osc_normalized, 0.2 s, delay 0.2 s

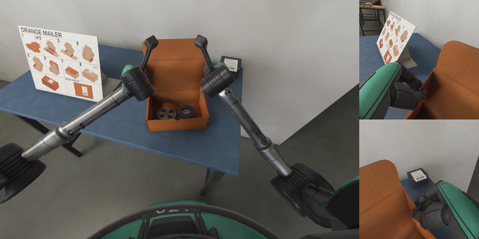R 552 -147 206, 63 30 -71, 49 -87 6, 0, tips 21 43 123, 22 60 127, 4 53 126, -12 47 120, -27 49 109. L 560 79 205, 61 -34 -72, -55 -84 -6, 0, tips 21 -43 122, 19 -60 128, 5 -54 126, -11 -47 120, -28 -49 110. Base. Head -5 50. Camera 104 -6 550, 59 -6 -81, -9 -100 1

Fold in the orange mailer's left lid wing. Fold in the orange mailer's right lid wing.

[-0.116, -0.018, -0.127, -0.020, -0.162, 0.028, 1.00, 0.000, 0.000, 0.000, 0.000, 0.000, 0.000, 0.000, 0.000, 0.000, 0.000, 0.000, 0.000, 0.000, 0.000, 0.000, -0.118, 0.023, -0.126, 0.003, -0.162, -0.030, 1.00, 0.000, 0.000, 0.000, 0.000, 0.000, 0.000, 0.000, 0.000, 0.000, 0.000, 0.000, 0.000, 0.000, 0.000, 0.000, 0.000, 0.000, 0.000, 0.000, 0.000]
